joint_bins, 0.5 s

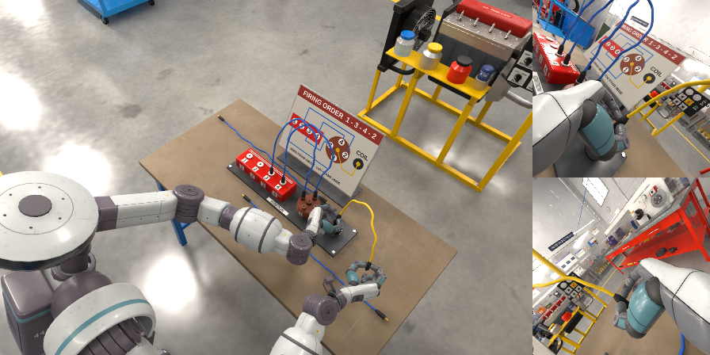R joints 30 46 -7 107 0 -38 128, 808 -449 162, 86 44 -26, 46 -89 1, 1, tips 27 42 133, 28 71 135, 9 56 79. L joints 83 -4 -80 67 -13 -83 163, 903 -242 109, 82 -40 -41, -43 -90 0, 1, tips 26 -42 132, 27 -71 135, 9 -56 79. Torso joints 482. Base. Camera 173 -640 1369, 41 46 -79, 75 -66 0

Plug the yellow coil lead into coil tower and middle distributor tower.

128 128 128 128 128 128 128 0 127 127 128 128 128 128 128 128 128 127 129 128 130 127 127 128 0 128 128 128 128 128 128 128 128 128 128 128 128 128
